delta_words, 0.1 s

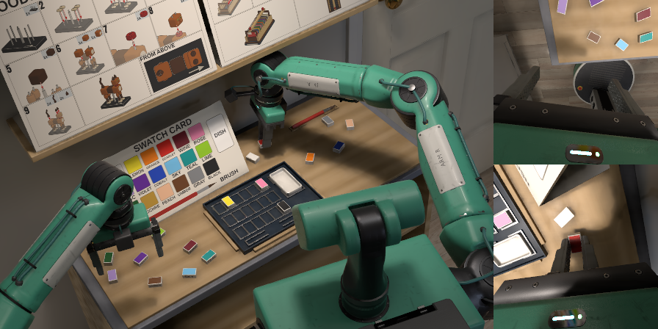R -59 1279 1403, -13 99 -5, -35 0 94, 18. L -326 1164 952, 0 100 0, 95 0 32, 110. Base. Camera 1331, -6 70 72, 100 8 0

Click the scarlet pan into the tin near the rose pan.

R right 4 up 1 near 19 ccw 9 close 9 L right 0 B500500500
